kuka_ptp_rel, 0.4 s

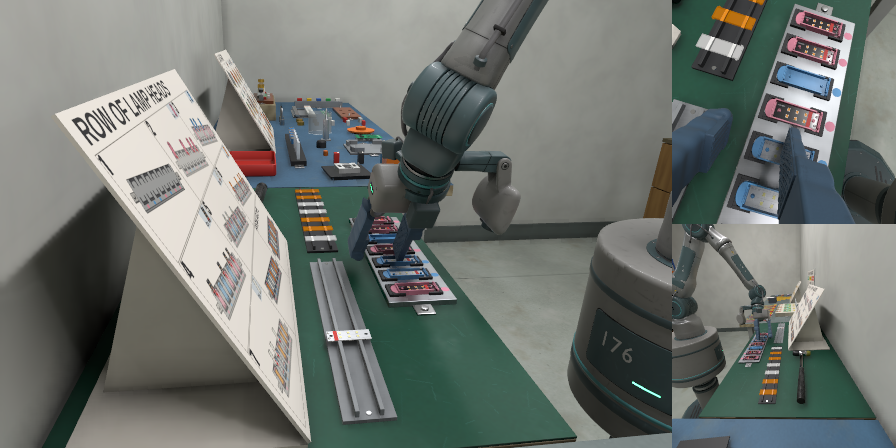R joints 11 26 124 -49 41 -45, 435 -202 29, -9 -49 -87, -97 25 -4, 49. Torso joints 77. Base. Camera 783 358 310, -39 -85 -35, -91 40 2

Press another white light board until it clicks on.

PTP_REL {A1 -0.18, A2 -1.99, A3 -0.40, A4 2.02, A5 1.97, A6 -2.65}
